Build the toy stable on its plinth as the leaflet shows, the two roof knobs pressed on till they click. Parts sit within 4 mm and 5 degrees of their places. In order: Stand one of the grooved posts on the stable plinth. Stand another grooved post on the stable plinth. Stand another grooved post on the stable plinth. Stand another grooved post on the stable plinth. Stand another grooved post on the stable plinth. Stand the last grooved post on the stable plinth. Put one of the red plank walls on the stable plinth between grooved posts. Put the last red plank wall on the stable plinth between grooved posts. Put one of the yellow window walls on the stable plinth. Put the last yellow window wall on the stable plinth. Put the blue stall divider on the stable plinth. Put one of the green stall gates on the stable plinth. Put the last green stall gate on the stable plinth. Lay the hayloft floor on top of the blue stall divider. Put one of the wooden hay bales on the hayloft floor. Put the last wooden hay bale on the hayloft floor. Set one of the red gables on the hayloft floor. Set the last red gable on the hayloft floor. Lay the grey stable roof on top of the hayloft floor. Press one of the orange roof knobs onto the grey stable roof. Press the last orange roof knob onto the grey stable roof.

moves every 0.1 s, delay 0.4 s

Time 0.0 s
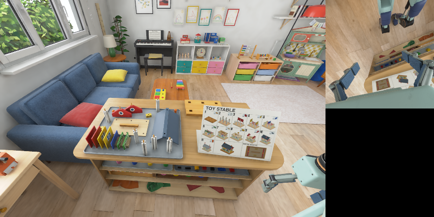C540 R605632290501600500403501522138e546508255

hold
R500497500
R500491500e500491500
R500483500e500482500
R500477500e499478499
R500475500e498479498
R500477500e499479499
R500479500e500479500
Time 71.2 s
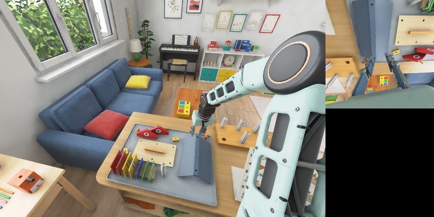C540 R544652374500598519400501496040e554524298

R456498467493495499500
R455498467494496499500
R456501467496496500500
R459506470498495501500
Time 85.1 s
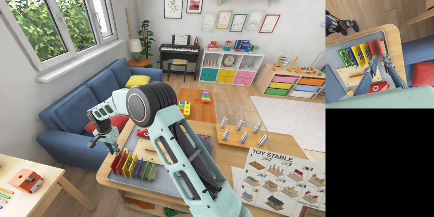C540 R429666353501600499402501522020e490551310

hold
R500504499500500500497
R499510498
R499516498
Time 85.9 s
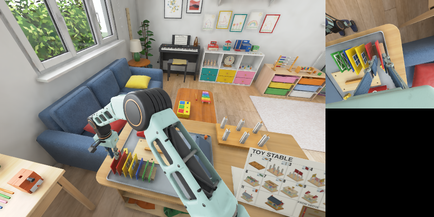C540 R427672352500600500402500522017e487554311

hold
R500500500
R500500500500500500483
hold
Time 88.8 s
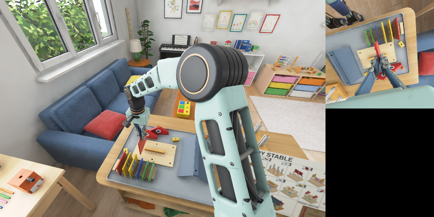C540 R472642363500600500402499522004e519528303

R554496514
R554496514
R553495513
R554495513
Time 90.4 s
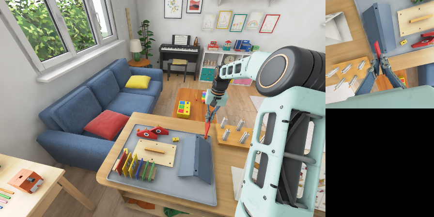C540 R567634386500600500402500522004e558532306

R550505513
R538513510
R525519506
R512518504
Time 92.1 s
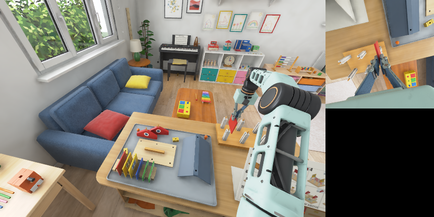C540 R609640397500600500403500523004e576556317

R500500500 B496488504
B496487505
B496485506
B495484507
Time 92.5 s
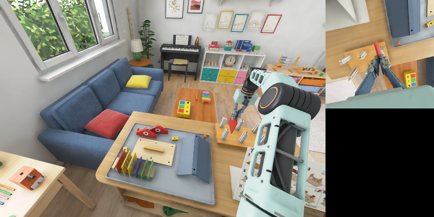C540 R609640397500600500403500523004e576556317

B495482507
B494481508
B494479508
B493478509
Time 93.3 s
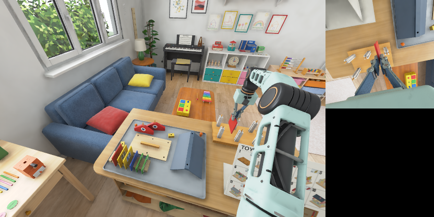C540 R609640397500600500403500523004e575556318

B491471511
B491470512
B491469512
B491469513
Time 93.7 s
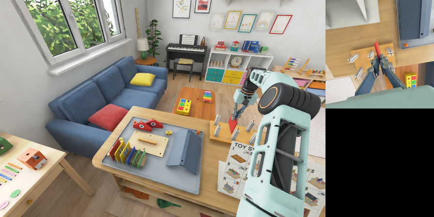C540 R609640397500600500403500523004e575556318

B490467513
B490466513
B490465514
B490464515
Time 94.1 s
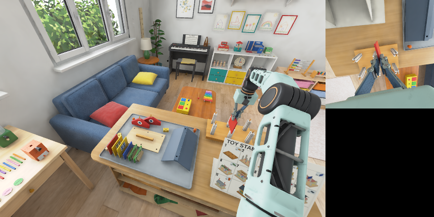C540 R609640397500600500403500523004e575556318

B489464515
B489463514
B489462515
B489461515
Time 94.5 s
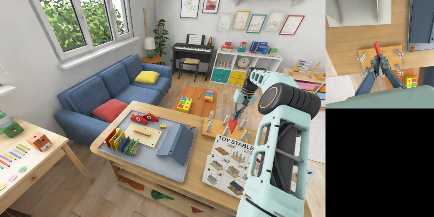C540 R609640397500600500403500523004e575556318

B489462515
B489461516
B488460516
B488460516
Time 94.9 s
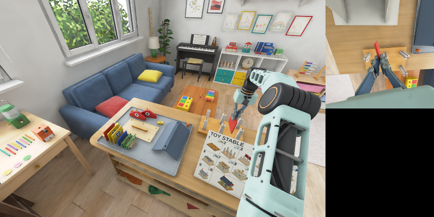C540 R609640397500600500403500522004e574556318

B488460516
B488459517
B488459516
B488459516
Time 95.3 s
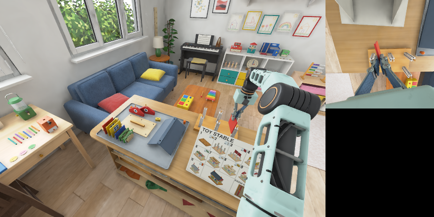C540 R609640397500600500403500522004e574556318

B488459516
B488459517
B489459516
B489459516
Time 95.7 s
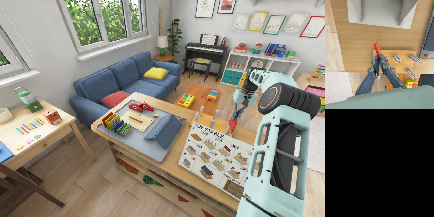C540 R609640397500600500403500523004e574556318

B488460516
B488460516
B488460516
B488460516
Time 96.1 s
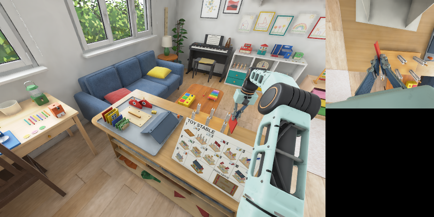C540 R609640397500600500403500523004e574556318

B489461516
B489461516
B489462515
B489462515
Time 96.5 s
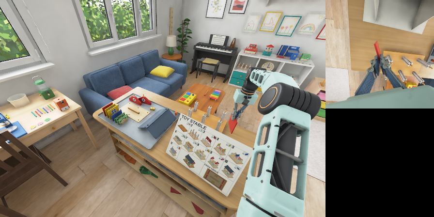C540 R609640397500600500403500522004e574556318

B489463515
B489464514
B490464514
B490466514
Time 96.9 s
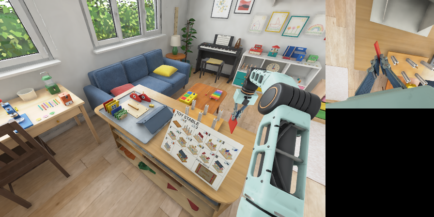C540 R609640397500600500403500523004e575556318

B490467513
B490468513
B491468513
B491469512
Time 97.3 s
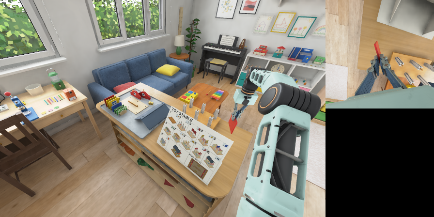C540 R609640397500600500403500523004e575556318

B492471511
B492472511
B492473511
B492474511
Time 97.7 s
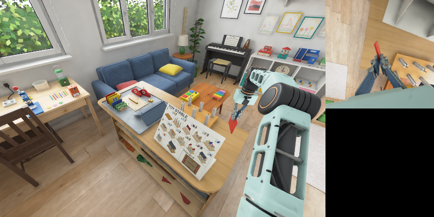C540 R609640397500600500403500522004e575556318

B492475510
B493476509
B494478508
B494480508
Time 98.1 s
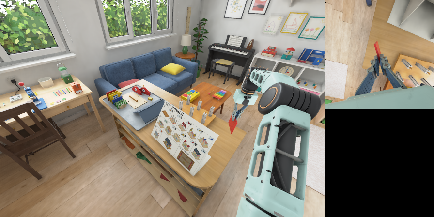C540 R609640397500600500403500523004e575556318

B494481508
B495482508
B495484507
B496486505
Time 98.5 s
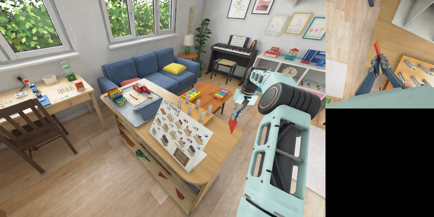C540 R609640397500600500403500523004e575556317

B496487505
B497488505
B497490504
B497492503
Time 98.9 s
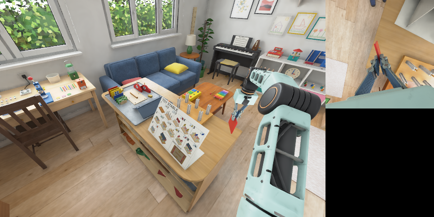C540 R609640397500600500403500522004e575556317

B498494503
B498495502
B499496501
hold
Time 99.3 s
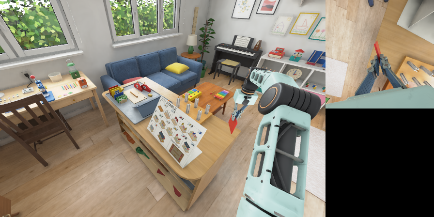C540 R609640397500600500403500522004e576556317

hold
hold
hold
hold
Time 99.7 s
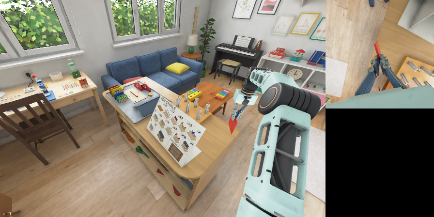C540 R609640397500600500403500522004e576556317

hold
B501498502
B502496504
B502493505
B503491507
B504489509
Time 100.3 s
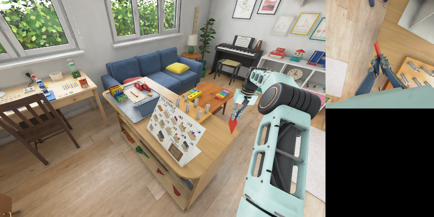C540 R609640397500600500403500523004e576556317

B505487511
B505485513
B506483515
B507481517
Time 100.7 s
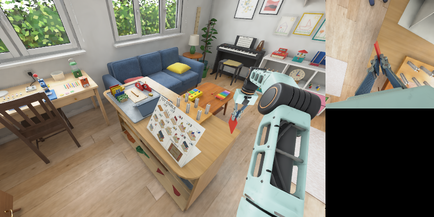C540 R609640397500600500403500523004e576556317

B508479518
B509477520
B509475521
B509473523
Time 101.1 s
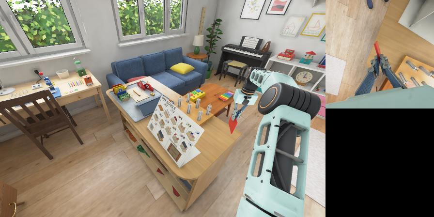C540 R609640397500600500403500523004e576556317

B510472524
B512470526
B512469527
B512468528
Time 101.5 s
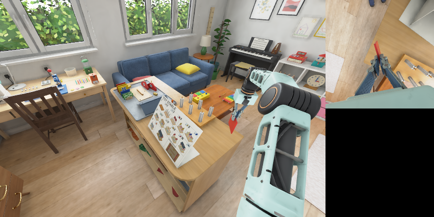C540 R609640397500600500403500523004e577556318

B513467528
B513465530
B513464531
B514463532
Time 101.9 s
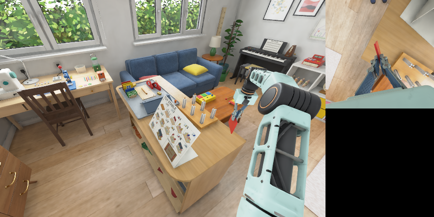C540 R609640397500600500403500522004e576556317

B515462532
B515461533
B515461533
B515461534
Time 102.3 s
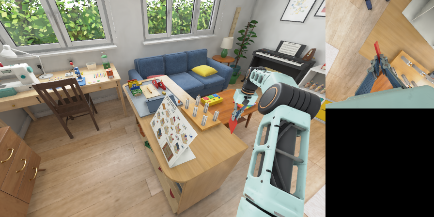C540 R609640397500600500403500522004e576556317

B515461534
B515461534
B515460534
B515460535
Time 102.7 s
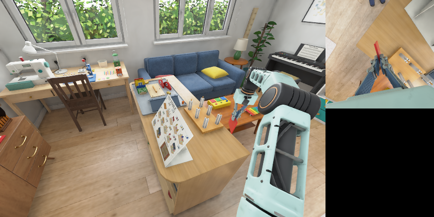C540 R609640397500600500403500523004e576556317

B516460535
B516461534
B515461533
B514461533
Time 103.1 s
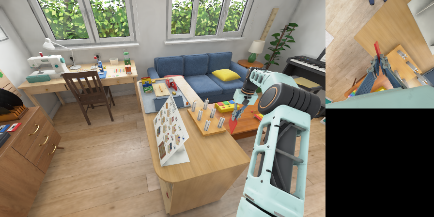C540 R609640397500600500403500523004e576556317

B514462532
B514463532
B514465531
B513466530
